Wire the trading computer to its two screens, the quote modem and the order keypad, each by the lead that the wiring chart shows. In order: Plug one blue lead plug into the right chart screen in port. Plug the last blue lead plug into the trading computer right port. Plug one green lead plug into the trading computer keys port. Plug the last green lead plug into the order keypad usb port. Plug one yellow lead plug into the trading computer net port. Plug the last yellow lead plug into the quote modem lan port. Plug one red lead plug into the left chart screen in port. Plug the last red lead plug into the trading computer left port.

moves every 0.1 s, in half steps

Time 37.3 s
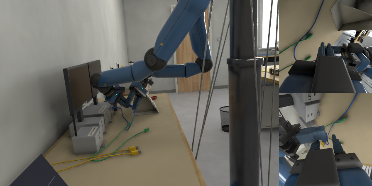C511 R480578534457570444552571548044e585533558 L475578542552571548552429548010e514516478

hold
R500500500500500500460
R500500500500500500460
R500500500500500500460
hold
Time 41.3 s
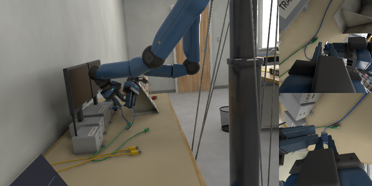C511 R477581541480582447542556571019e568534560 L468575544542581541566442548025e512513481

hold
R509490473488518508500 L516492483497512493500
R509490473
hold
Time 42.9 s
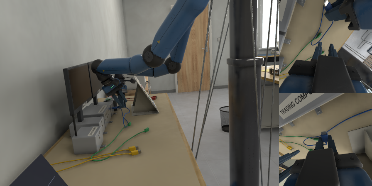C511 R465587567507597478522521595019e543531565 L471575540539590517586457529026e513512485

R457526587540466491500 L525540509485554536500
R461530564531474496500 L524540511489554539500
R469532537518484499500 L522540514493552537500
R477532516508492501500 L520544514495550536500
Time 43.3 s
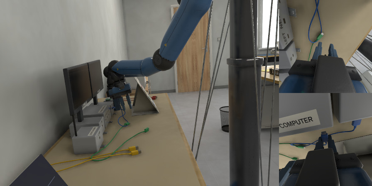C511 R458593579512599497506502600019e530526567 L475584542515599498599485493026e523517489

R485526503 L516546511498540530500
R492518499 L513546509502528521500
R496508499 L507540505502516511500
L502530502501506504500
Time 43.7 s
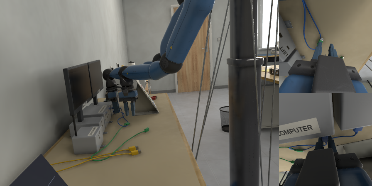C511 R456597579512599498505501600019e527525567 L478593544501600497597498474026e530521488

L500514500
L500504500
hold
hold
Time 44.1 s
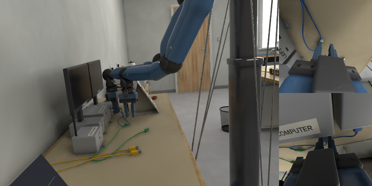C511 R456597579512599498505501600019e527525567 L478595544501600497597498474026e530521488

R494500497502498498500
R489502496504498499500
R486500499
R487500502
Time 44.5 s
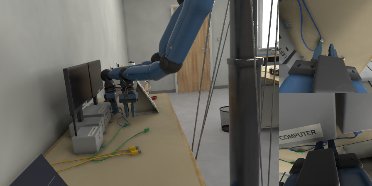C511 R454597579512599500504499600019e524523567 L478595544501600497597498474026e530521488

R487498502
R488500500
R484500499
R480500500
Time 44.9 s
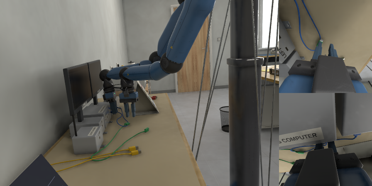C511 R453597579513599500504500600019e522522567 L478594544501600497597499474026e530521488

R477500502
R475500501
R475500501
R473500501
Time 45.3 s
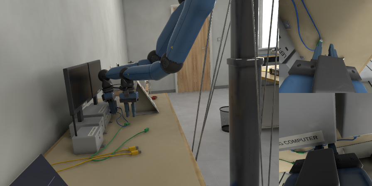C511 R451597579514599500504499600019e519520568 L478594544500600497597499474026e530521488

R471500501
R473500501
R486500501
R498500500
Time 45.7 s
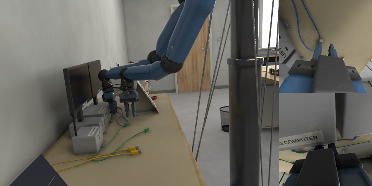C511 R451597579514599500504499600019e519520567 L478594544501600497597499474026e530521488

R502500500
R504500499
R504500499
hold
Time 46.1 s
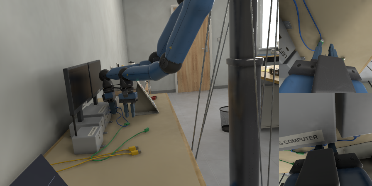C511 R451597579512599500504499600019e522522567 L477595544501600497597498474026e530521488

hold
hold
R504500499500500498510 L505488495500502500500
R502500498 L512478488500504500500
L528476469500512500500
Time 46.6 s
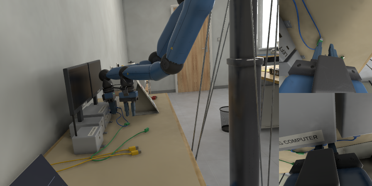C511 R452597579513599500504499600026e522522567 L479592543501600497596498473026e532522486

R500498498 L545476445500520500500
R498498500 L561482424500526500500
L574490412500530500500
R500496498 L573502414500530500500
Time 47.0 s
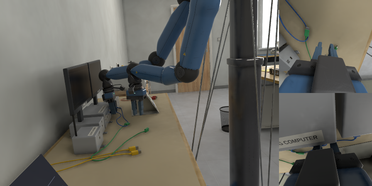C511 R451597579513599500504499600029e521521567 L491588528500600497590499456026e545531471

R500492498 L563514424500526500500
R498480498500502502500 L543524447498518500500
R498468498500508502500 L524530470498510500500
R504464489500522500500 L510524488
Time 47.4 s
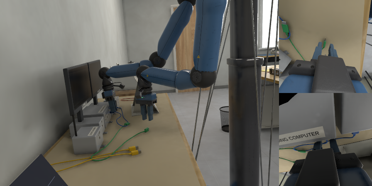C511 R451593578512599500507499600029e522522567 L501593516499600497582499443026e556534460

R510470480500536500500 L505514497
R518482471500552502500
R523494464501564504500 L500500500
R528498461501568504500 L500500500500502500500
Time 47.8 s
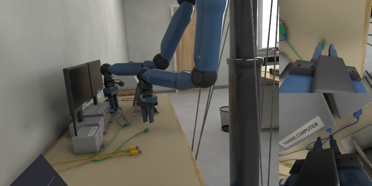C511 R454588572509599496543499590029e528525565 L501595515499600497582499443026e556534459

R528500461502568502500
R526500462502568502500
R523500464504568503500
R525502464504568503500
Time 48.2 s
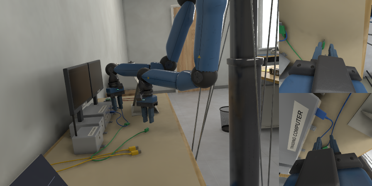C511 R460588564505600495582499557029e537529562 L501595515499600497582499442026e556534459

R527502464504570503500
R527500462502570500500
R527500462502568500500
R527500464504568501500
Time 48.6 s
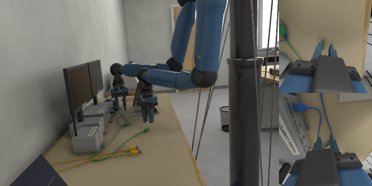C511 R466589555501600496600500509029e545532560 L501595515499600497582499442026e556534459

R527500464504568499500
R525502464502568498500
R525506466502566498500
R522516472502554498500
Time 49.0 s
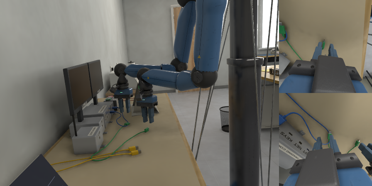C511 R472589548500600499591499459029e551533558 L501595515499600497582499442026e556534459

R516526479502538500500
R508530489500522500500
R505526497
R500514500500502500500
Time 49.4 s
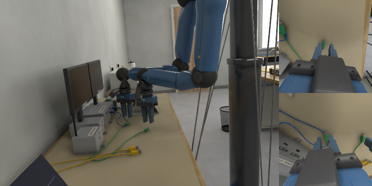C511 R474595545500600499582499443029e552533558 L501595515499600497582499442026e556534459

hold
hold
hold
hold
R494506489504500511500
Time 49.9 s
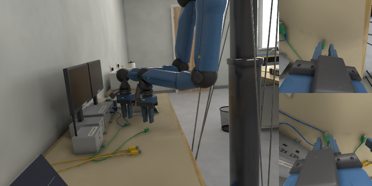C511 R474596545500600500582500442029e552533558 L501595515499600497582499442026e556534459

R490514478506500523500
R490524476507500526500
R492534478508502522500
R494532487504502513500
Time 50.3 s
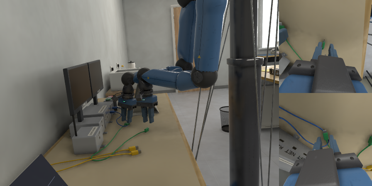C511 R472601540484599505580516442029e558534558 L501595515499600497582499442026e556534459

R496522497
R500510502
hold
hold
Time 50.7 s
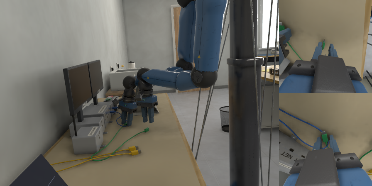C511 R471604540482598505579518442029e558534558 L501595515499600497582499442026e556534459

R500500500500500500471
hold
hold
hold
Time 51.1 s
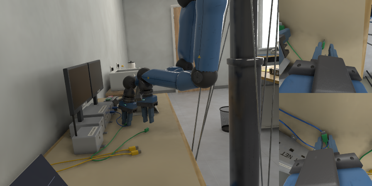C511 R471604540482598505579518442017e558534558 L501595515499600497582499442026e556534459

hold
hold
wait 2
R500486500 L506496489500490500500
R500470500500498500500 L513492476500478498500
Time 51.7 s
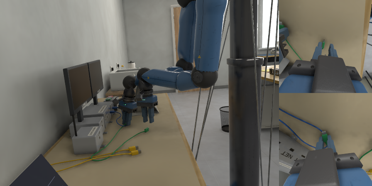C511 R471603540482598505579518442016e558534558 L501594515499600497583499445026e557534458

R500452500500494500500 L520488457502462498500
R499440504500490498500 L527486442502448500500
R496448509500476498500 L533484433502438500500
R491464515501460496500 L536482427502434498500
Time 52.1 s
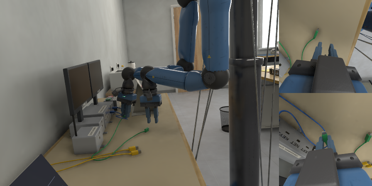C511 R471592541482598503585517450016e559534558 L507591503501600499598499479026e565534450

R488480522501446494500 L536482427502434498500
R485492526499436494500 L536484429502436500500
R487498528501434494500 L531484435502440502500
R487496528503434494500 L527486444502448500500
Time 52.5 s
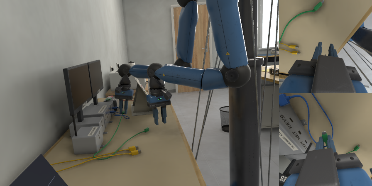C511 R468589546486599496599513493016e555533559 L514587487501600502596499527026e580532441

R489496526503434494500 L517492463500466500500
R489496528503434494500 L510496480500482500500
R486498530503432494500 L503498493500492500500
R486498530505432497500
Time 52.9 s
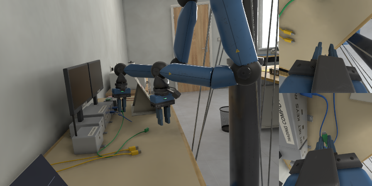C511 R465589552493600493590509542016e549532560 L517586482500600503590499544026e585530439

R487498528505434497500 L500500500
R486496530505434497500
R486496530507432497500
R486496530506434499500
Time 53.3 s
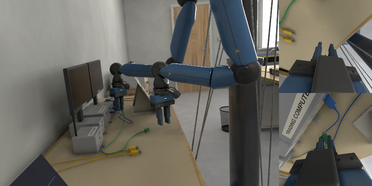C511 R462588559499600495559505581016e543531561 L517586482500600503590499544026e585530439

R486496530506434499500
R486498530506436499500
R483506525506446501500
R482516519504458501500
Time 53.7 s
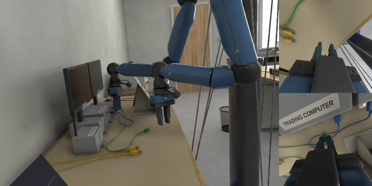C511 R459588565500600499517501599016e538530562 L517586482500600503590499543026e585530439

R482524511504474501500
R483530505502488500500
R485526501
R492518500
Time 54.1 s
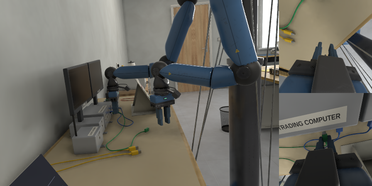C511 R455594567501600500504500600016e534528562 L517586482500600503590499543026e585530439

hold
R498500500
R500500500
hold
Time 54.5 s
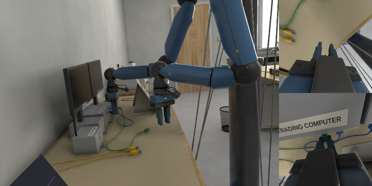C511 R455595567500600500504500600016e534528562 L517586482500600503590499543026e585530439

hold
hold
R492498500
R484498501500500502500
R484498501
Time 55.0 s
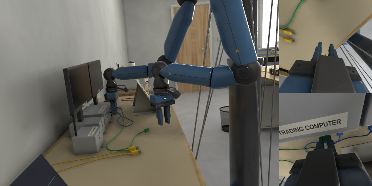C511 R453595567500600500504500600016e532527562 L517586482500600503590499543026e585530439

R486498499
R488498500
R486498499
R484498501
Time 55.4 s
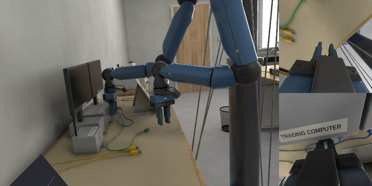C511 R451595567501600500504500600016e530526562 L517586482500600503590499543026e585530439

R479498502
R475498501
R471498501
R467498502
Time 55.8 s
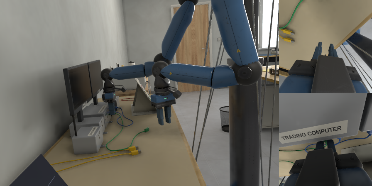C511 R450595567503600500504500600016e527525563 L518586482500600503590499543026e585530439

R465498502
R465498502
R467498502
R479498502
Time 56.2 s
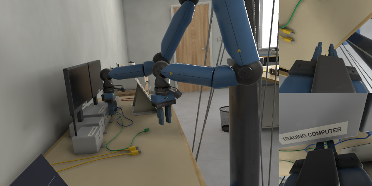C511 R450595567504600500504500600016e526524563 L518586482500600503590499543026e585530439

R492498500
R496498499
R498496500
R498496500
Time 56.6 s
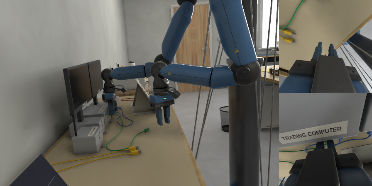C511 R450596567501600500504500600016e529526562 L517586482500600503590499544026e585530439

hold
hold
hold
R494496499
R490496500
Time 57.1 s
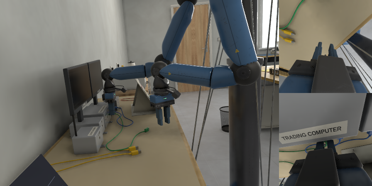C511 R450596567500600500504500600016e529526562 L517586482500600503590499543026e585530439

R486496499
R484496501
R480496500
R475496501
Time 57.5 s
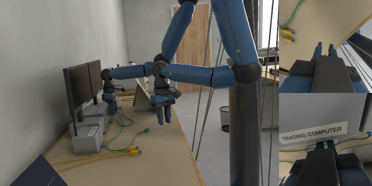C511 R450595567502600500504500600016e527525563 L518586482500600503590499543026e585530439

R471498501
R467498502
R463498501
R459498502
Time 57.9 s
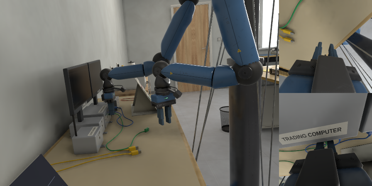C511 R450595567504600500504499600016e525524563 L518586482500600503590499543026e585530439

hold
R461498503
R475498501
R492498500
